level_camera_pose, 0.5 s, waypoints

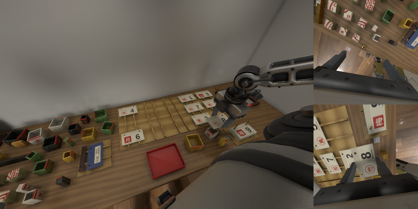R 275 392 299, 0 100 1, 32 1 -95, 57. L -401 333 -20, 0 100 0, 86 0 52, 110. Base. Head -31 45. Camera 486, 0 71 71, 100 0 0
R569598325500600501532501405057 L400583245500600500586500552110 B500500500 E500500

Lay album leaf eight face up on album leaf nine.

R598599322500600500531500405054
